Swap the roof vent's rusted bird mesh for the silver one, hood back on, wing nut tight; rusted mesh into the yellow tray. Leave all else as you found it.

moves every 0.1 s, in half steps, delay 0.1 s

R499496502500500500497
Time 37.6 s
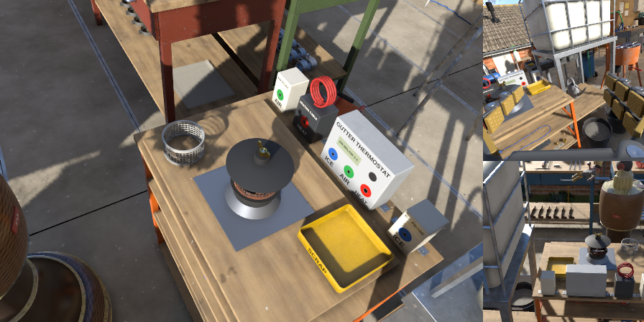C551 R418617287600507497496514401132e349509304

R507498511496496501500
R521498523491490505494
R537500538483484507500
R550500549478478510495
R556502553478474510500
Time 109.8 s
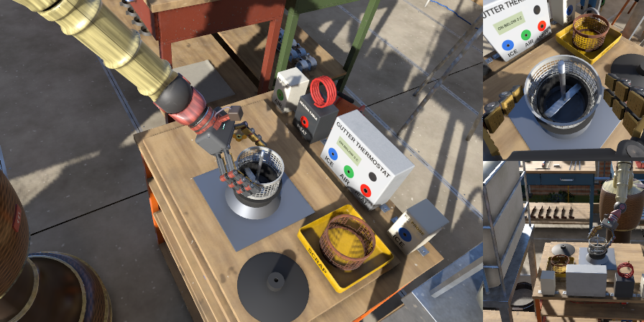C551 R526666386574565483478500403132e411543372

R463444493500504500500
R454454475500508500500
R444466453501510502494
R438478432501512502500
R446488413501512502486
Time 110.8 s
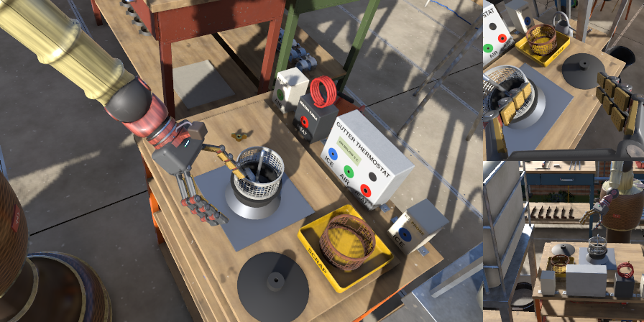C551 R509654353570566471461500408108e395528359

R537546424500514500477
R545558438500514500500
R550562449500512500476
R550562455500510500500
R544552463500508500487
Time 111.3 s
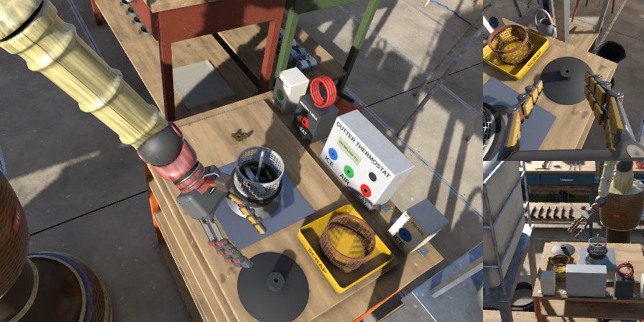C551 R521669336565567464451500413071e409539354

R534538474499506498500
R521522484499504498500
hold
R500496500
hold
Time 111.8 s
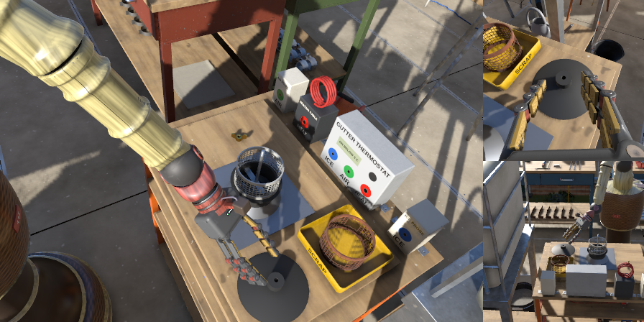C551 R527677331563567461447500415062e419549353

hold
hold
hold
R499498502
hold
hold
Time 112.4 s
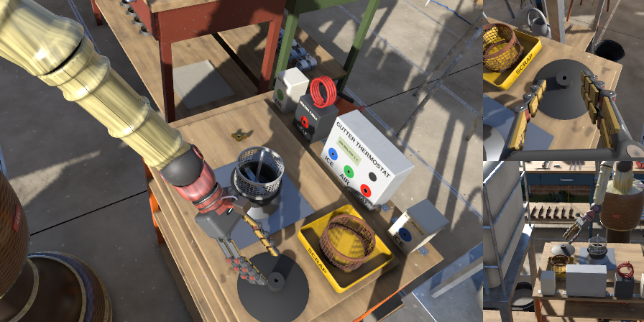C551 R528677331563567461447500415062e419549353

hold
R508508492
R518520483
R523528479
R522524482
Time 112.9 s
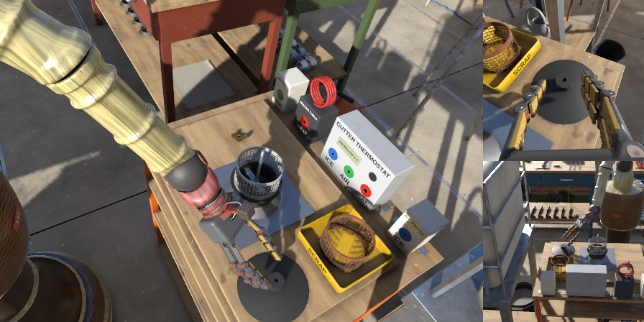C551 R532681329563567461447500415062e422553352

R517518485
R511510489
R505504495
hold
hold
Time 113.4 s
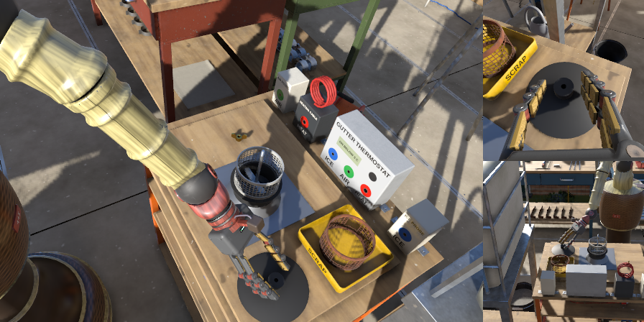C551 R535685326563567461447500415062e425557350

R498496501500500500460
R498496501500500500460
R498498499500500500460
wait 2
R498496501500500500460
R498496501500500500460
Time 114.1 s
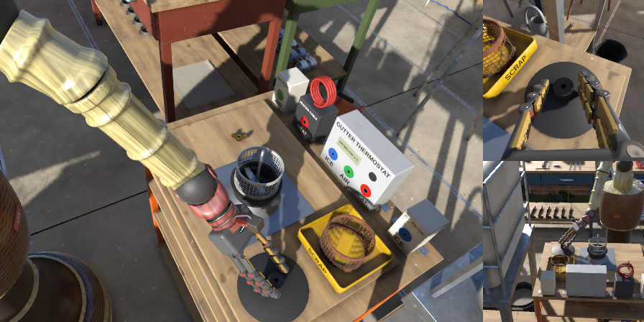C551 R535685326563567461447500415044e425557350

R498496501500500500460
hold
hold
hold
hold
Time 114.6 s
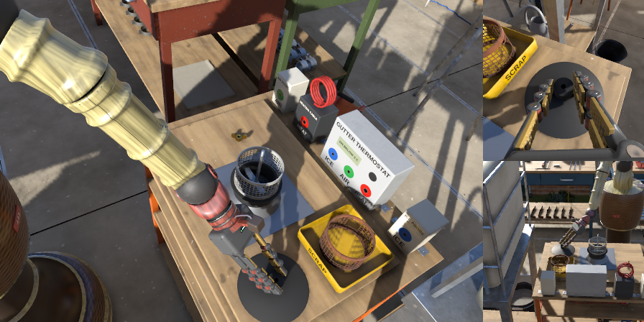C551 R535685326563567461447500415034e425557350

hold
hold
R496496501
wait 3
R496470501
R495442505500498500500
R496414522499494498500
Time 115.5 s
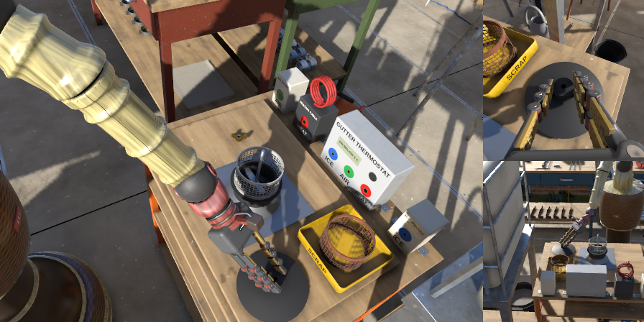C551 R534682327563567461448500415034e424556350

R492404539500492500500
R491398552500490500500
R493396558500488500500
R490400563500488500500
R491402565500488500500
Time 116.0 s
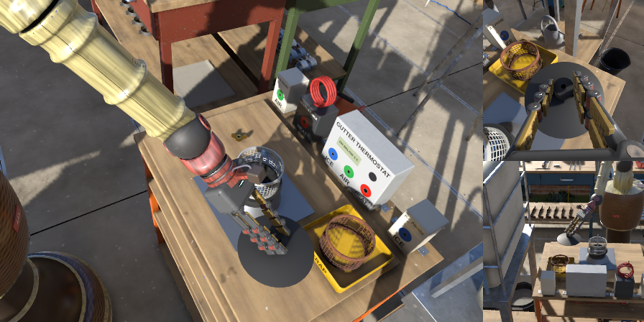C551 R532655341567567468457500410034e413533354

R490406569500488500500
R487410574500486500500
R487418582499486498500
R485430591499488498500
R483450600500490500500
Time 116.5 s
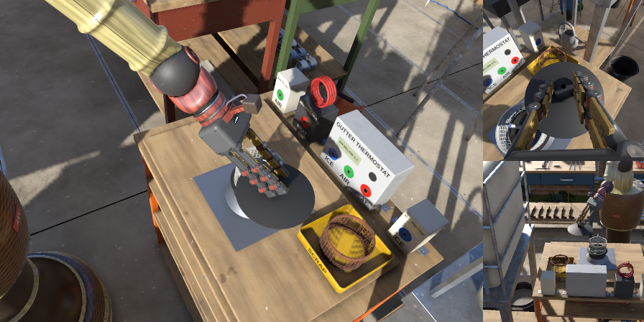C551 R528633362570567475467500405034e403517360

R483470606502488499500
R484492602502488499500
R484510587500488500500
R490524555500490500500
R496532522
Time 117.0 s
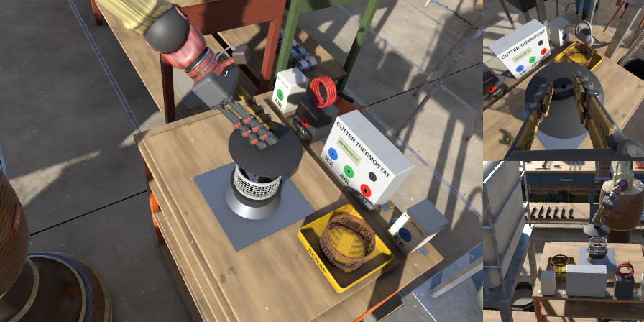C551 R525634386572567482477499403034e402517369

R497520503
hold
hold
hold
hold
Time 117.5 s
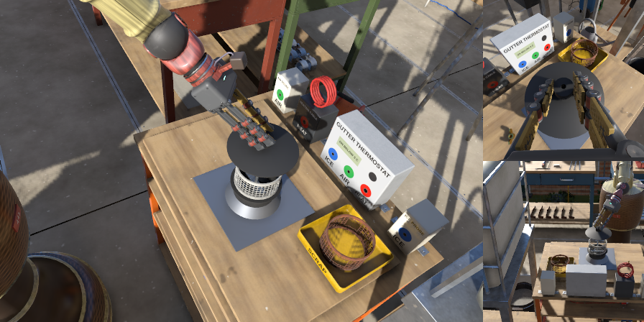C551 R524636386572567483477500403034e403519369

hold
R501496496
R500496494
hold
R497496497
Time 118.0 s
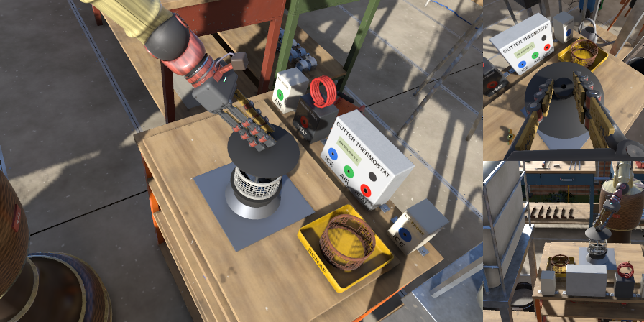C551 R525637386572567483477500403034e403519369

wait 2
R498498499
R499500498502498499500
R499504496
R499504496502500499500
R497504497
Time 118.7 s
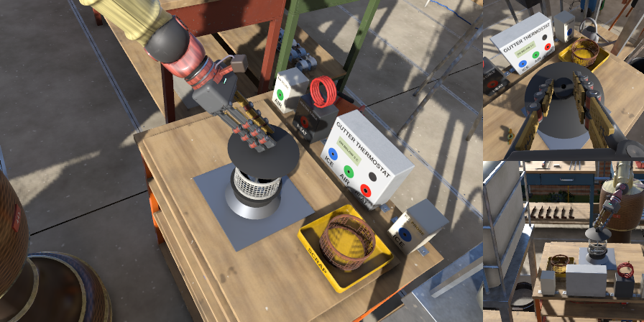C551 R525638386572567484478500402034e403520369

R498504499
R497504497
R497504497
R497502497
hold
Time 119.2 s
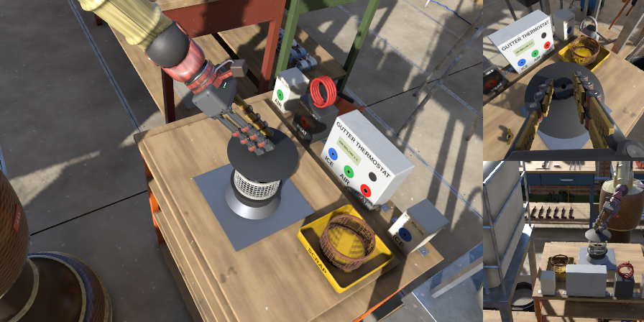C551 R525640386572567484478501402034e404522369

hold
hold
hold
R498518499
R498540499
R498548499
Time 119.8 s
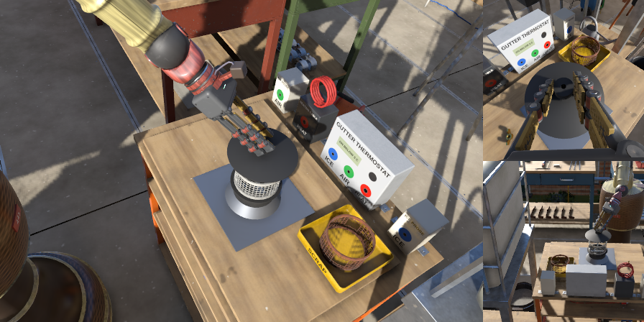C551 R525642386572567484478501403034e405523369

R499536496
R497522497
R497510497500500500514
hold
hold
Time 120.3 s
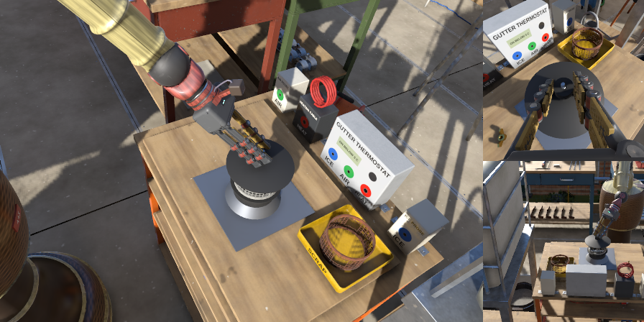C551 R525651386572567484478500403034e407529370

R497500497502500499500
hold
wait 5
R498496499
hold
hold
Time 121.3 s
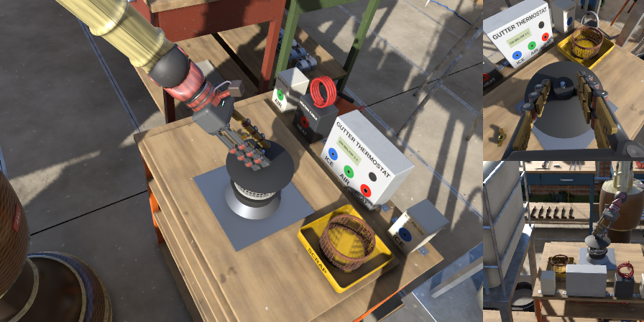C551 R525652386572567484478501403048e407529370

hold
R497472497
R496448499
R488442509500498508500
R475458523500494516500
R462474543500490525500
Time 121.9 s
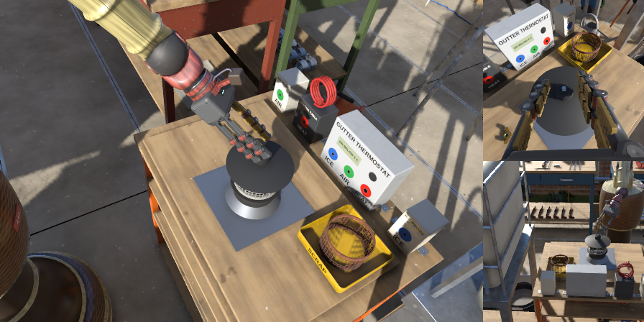C551 R523642387570570485479500402048e405519370

R448492560501486533500
R449514578503486534500
R457532586503488532497
R474548581501486535500
R491554573502484537500
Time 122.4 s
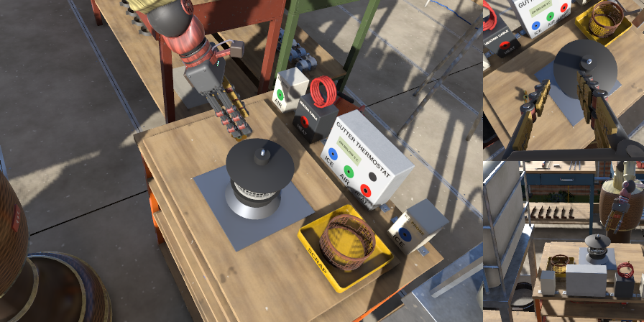C551 R511645406549587492490496401048e412512379

R507564571504486536495
R515570571503486534496
R516572568503484534500
R517572564505484534500
R517570555504486532500
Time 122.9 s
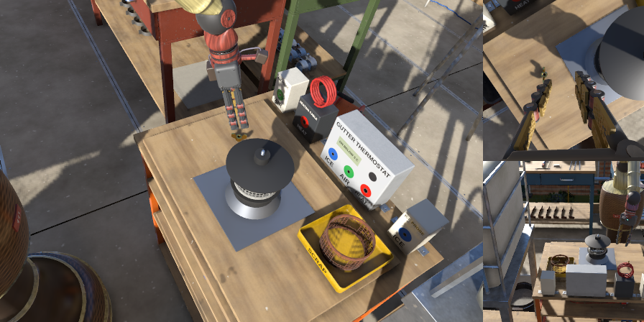C551 R514661424522597497503496400042e427527388

R514568546503490526500
R508560531503492518500
R502550516503494510500
R499526504503498503500
hold
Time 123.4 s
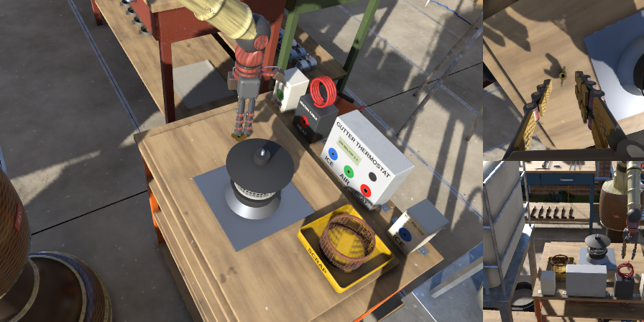C551 R518680436500600499513499401042e440551395

hold
R499498496500508500500
R499504496500518500500
R498508499500526500500
R498508499500532500500
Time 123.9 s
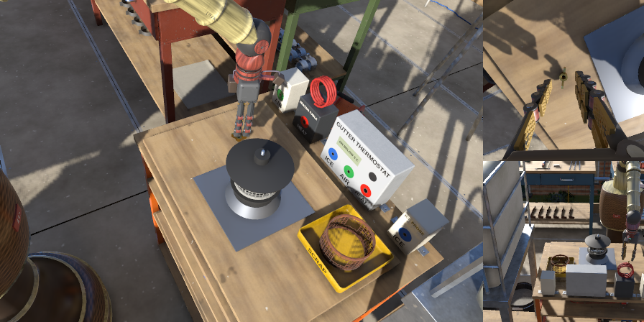C551 R518680435500600500507500400042e440552395

R497506497502534499500
R497508497502534499500
R497518497500526500500
R498530499500514500500
R498534499500506500500
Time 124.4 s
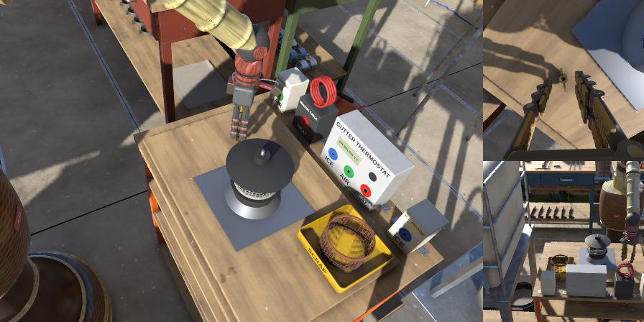C551 R517685435500600500477500403042e442556395

R497528497
R497514497
hold
hold
R499496498500500500460
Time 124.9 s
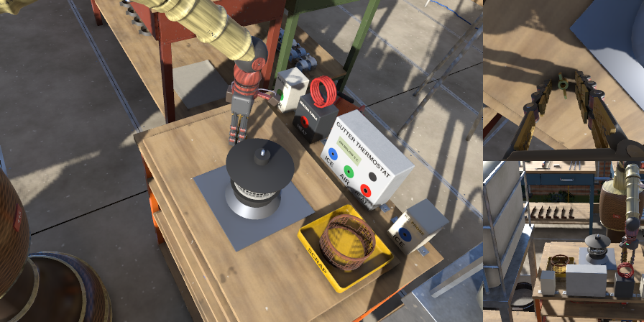C551 R517691435500600500475500403042e442558396

R499496498500500500460
R498496499500500500460
hold
R498496499501500498464
hold
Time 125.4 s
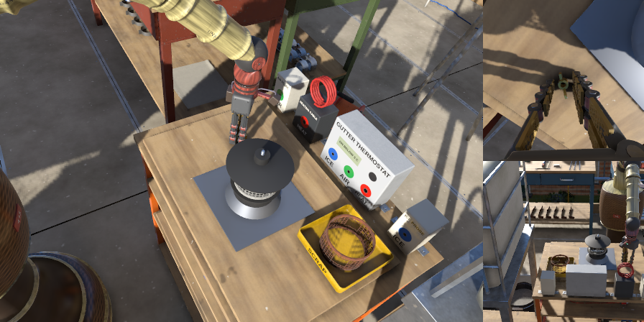C551 R517691435500600500475500403028e442559396

R497496497500500500500
hold
hold
R499496498
hold
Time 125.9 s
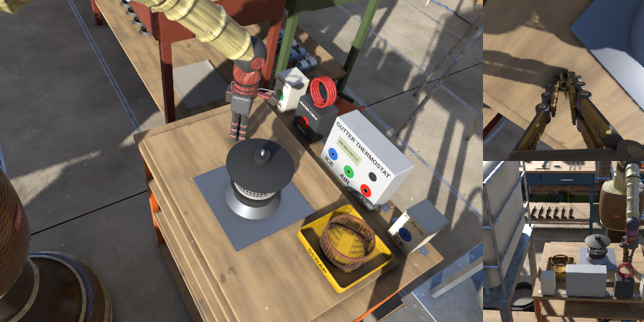C551 R517691435500600500475500403015e442558396

hold
hold
R497474497
R498448494500498500500
R502424483500496500500
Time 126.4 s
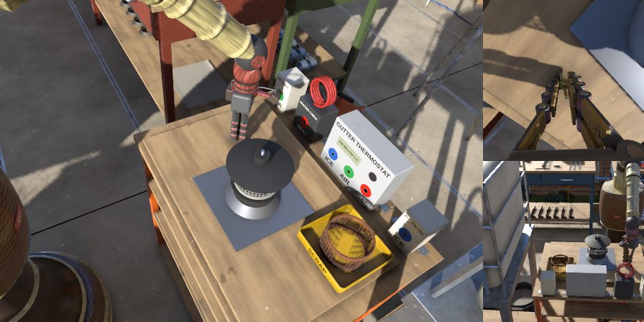C551 R517688435500600500475500403015e442557396

R502416470500496500500
R507410457500492500500
R509410448501490502500
R510410444501490502500
R509412442498490501500
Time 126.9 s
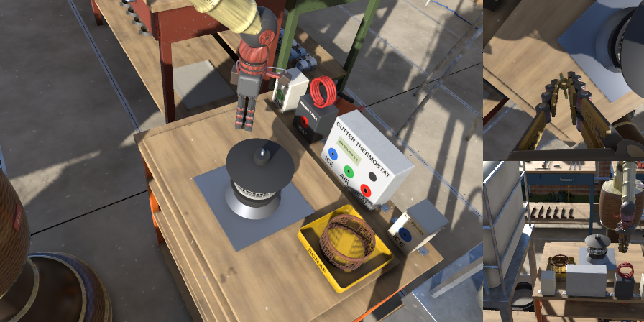C551 R520664424500600501483501401015e437539386

R510414437498490501500
R509418435500490500500
R511424427501490502500
R514432420499492502500
R516446413498492501500
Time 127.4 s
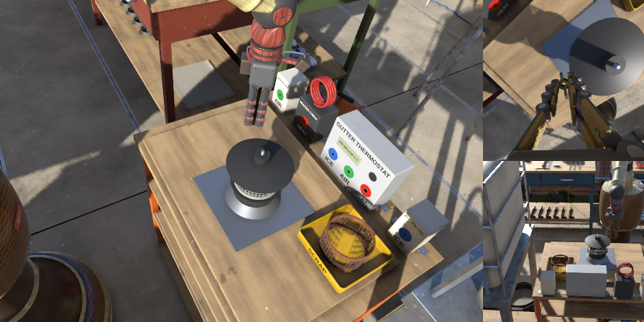C551 R523643405500600501492501400015e433527375

R515462409498490501500
R511482416500490500500
R509500433500492500500
R506516459
R502526483
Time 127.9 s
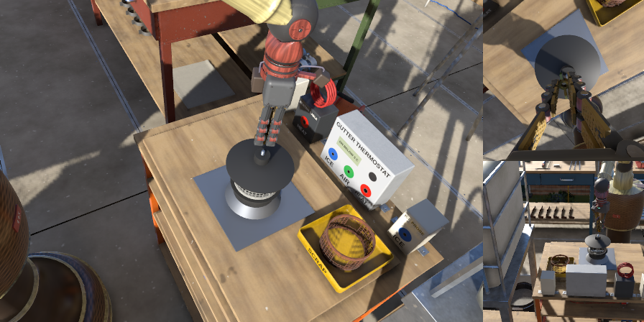C551 R527640386500600501499501400015e434525366

R499520496498498499500
hold
hold
hold
hold
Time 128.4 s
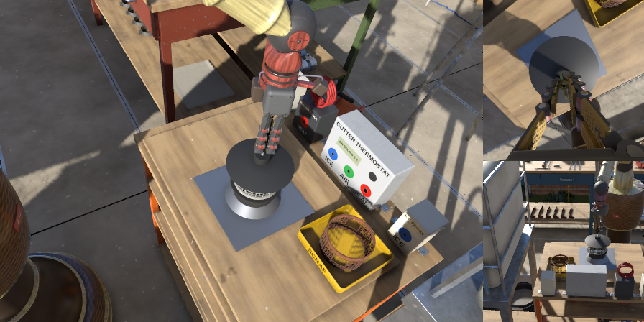C551 R527643386500600499500499400015e435526366

R499500496
R497504497
R497506497
R498506499
R498506499
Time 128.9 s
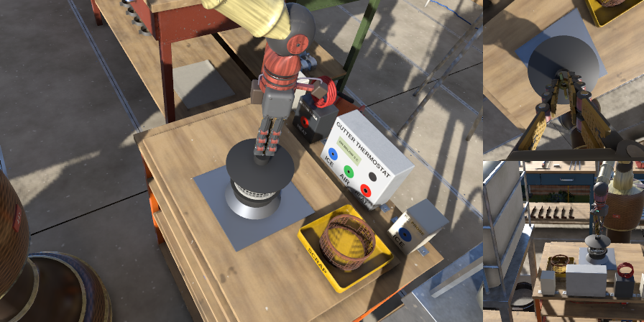C551 R527645386500600500500500400015e435526366

R498506499
R498506499
R497504497
R497504497
R499498498
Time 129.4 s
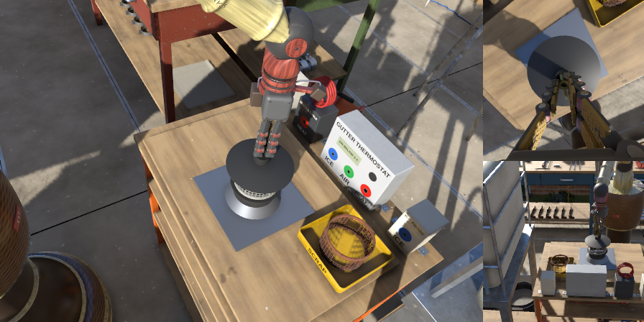C551 R527646386500600500500500400015e436527366

R498498499
hold
hold
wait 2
R497498497502546499500
R499498496502594499500
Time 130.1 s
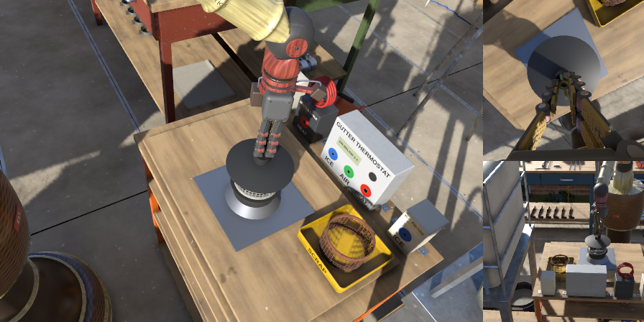C551 R527646386500600500487500401015e436527366

R499500496500610500500
R497500497500610500500
R497500497502612499500
R497500497500612500500
R497498497500612500500
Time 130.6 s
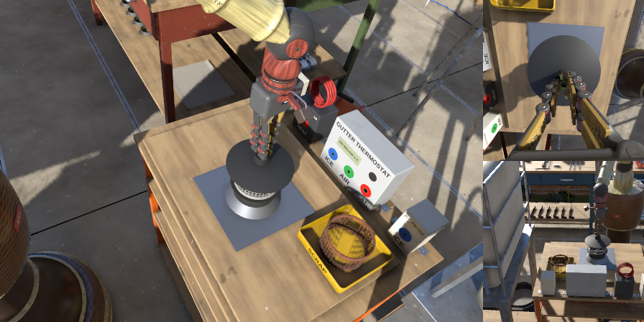C551 R527646386500600500408500461015e436527366

R497498497500612500500
R497498495502612499500
R497498495502610499500
R497498495500610500500
R497498497500612500500
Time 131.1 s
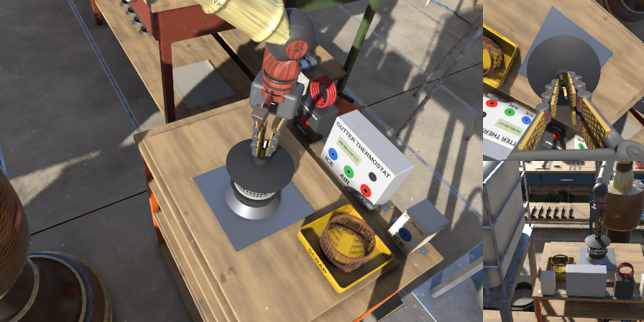C551 R527646386500600500414500551015e436527366

R497498497500612500500
R497498497500612500500
R497498497500612500500
R497498497500612500500
R497498497502610499500
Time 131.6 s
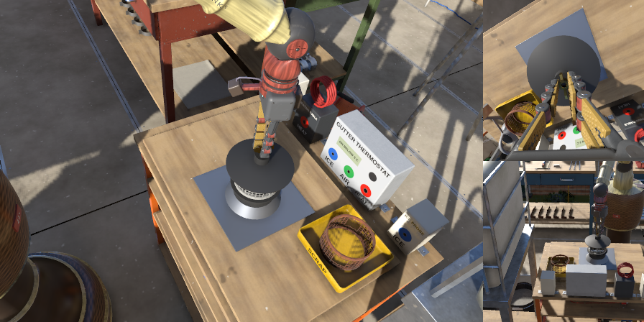C551 R527646386500600500512500599015e436528366

R497498497502610499500
R497498497500612500500
R497498497500612500500
R497498497500612500500
R497498497500612500500
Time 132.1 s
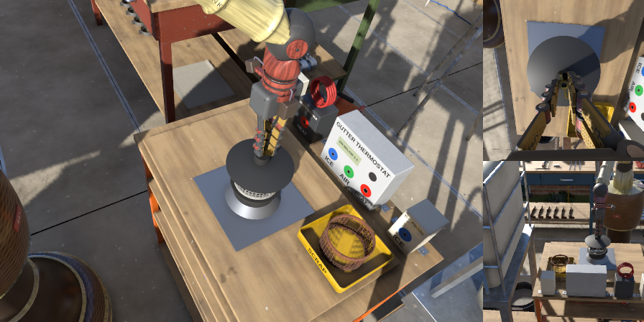C551 R527646386500600500587500549015e436528366

R498498499500610500500
R498498499500610500500
R498498499499612498500
R497498497499612498500
R497498497502612499500
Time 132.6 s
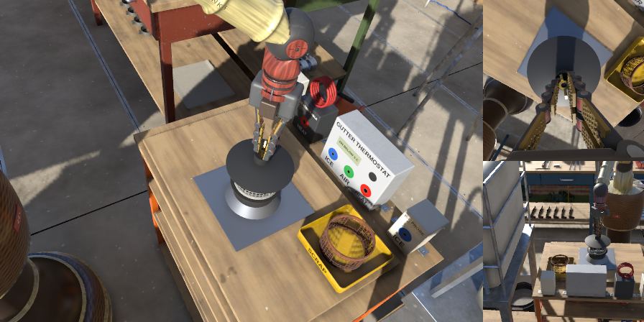C551 R527646386500600500586500449015e435528366

R497498497500604500540
R497498497500564500500
R497498497500524500500
hold
hold
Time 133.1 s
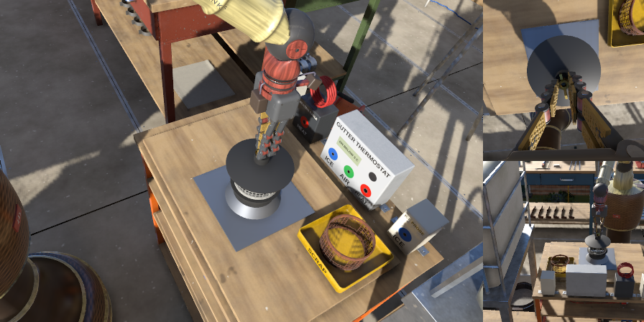C551 R526647386500600500542500409019e435528366

hold
hold
hold
hold
hold
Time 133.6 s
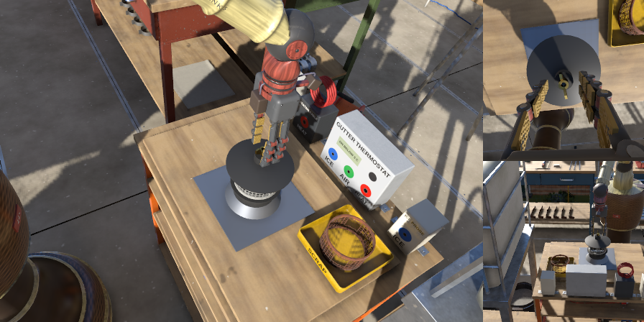C551 R526647386500600500542500409055e435528366

R499496498500492500500
R498496499500452500500
R498496499500412500500
R497496497500394500500
R497496497500390500500
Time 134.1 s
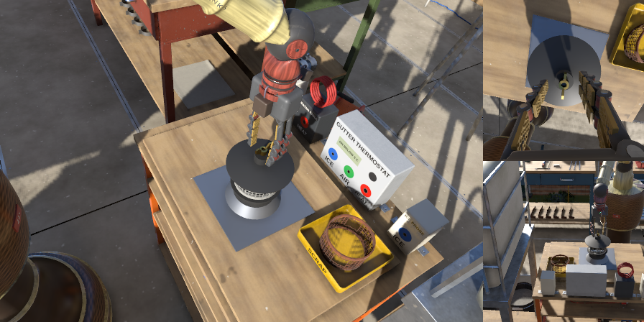C551 R526647386500600500583500444055e435528366

R499496496500388500500
R499496498500388500500
R498496499500390500500
R498496499500390500500
R497494497500388500500
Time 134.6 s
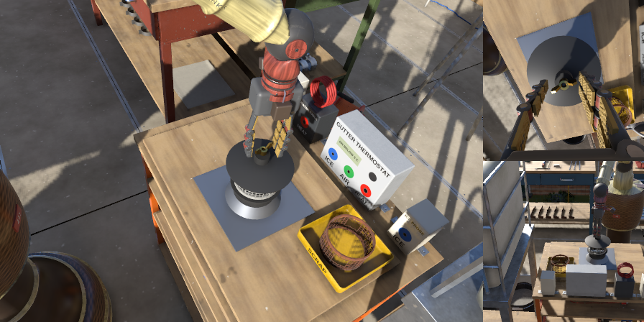C551 R526647386500600500590500544055e435528366

R499496496500388500500
R499496496500390500500
R499496498500390500500
R499496498500390500500
R498496499500390500500
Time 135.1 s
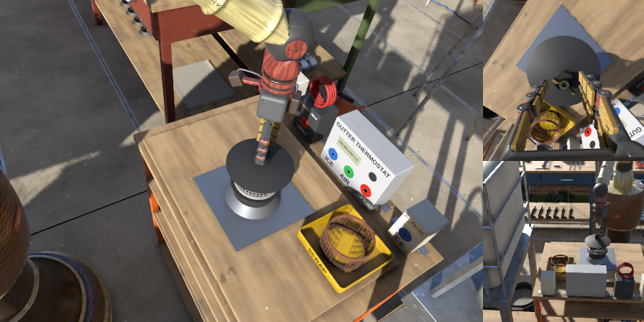C551 R527646386500600500507500600055e435528366

R497496497500388500500
R499496496500388500500
R499498498498390501500
R498498499498390501500
R498498499500388500500
